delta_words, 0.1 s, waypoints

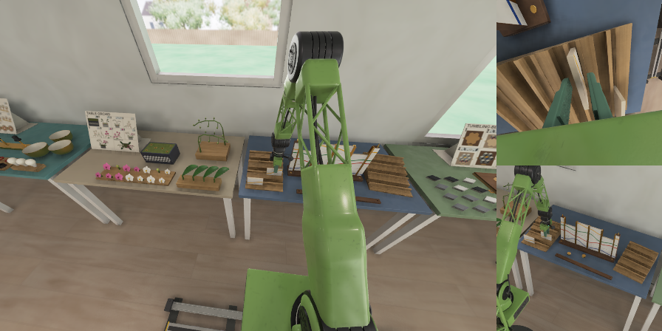R 176 773 749, 0 100 0, -11 0 -99, 28. Base. Camera 1588, 0 70 72, 100 0 0

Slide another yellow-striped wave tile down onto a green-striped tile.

R up 1 tipaway 0 B500500500
